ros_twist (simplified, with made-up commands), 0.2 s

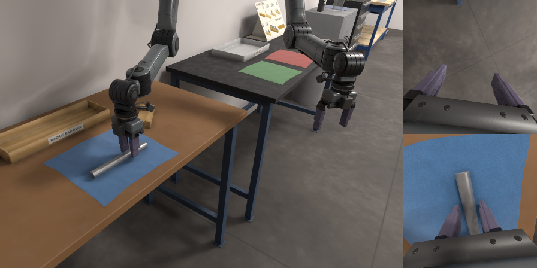R 466 -478 907, 0 0 -100, 79 61 0, 38. L 585 185 999, 0 0 -100, 0 100 0, 94. Camera 1323 -497 1489, -81 25 -52, 27 96 4

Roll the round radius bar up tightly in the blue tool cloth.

right_twist: {linear: {x: 0.064, y: -0.004, z: 0.083}, angular: {x: 0.00, y: 0.00, z: 0.00}}
right_gripper: {position: 0.038}
left_twist: {linear: {x: 0.000, y: -0.001, z: 0.000}, angular: {x: 0.00, y: 0.00, z: 0.00}}
left_gripper: {position: 0.094}
